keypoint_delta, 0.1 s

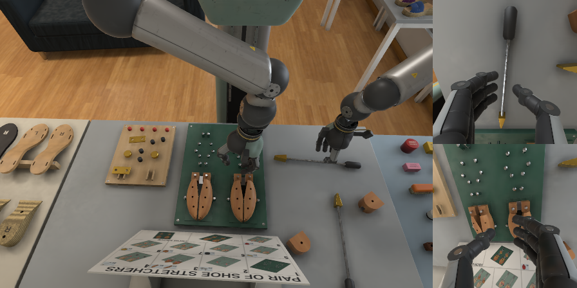R 44 627 365, -15 99 1, 98 15 -9, 31, tips 0 -26 145, 23 22 147, 0 23 147, -23 22 147. L 357 726 453, 0 100 0, -13 0 -99, 25, tips 0 23 144, 23 -20 146, 0 -20 147, -23 -20 146. Base. Camera 775, -2 82 57, 100 2 0

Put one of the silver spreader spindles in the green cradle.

R440491512509503502501500503t500501500i500500500m500501500r500500500 L500499500501500504500501495t500501500i500499500m500501500r500499500 B500500500
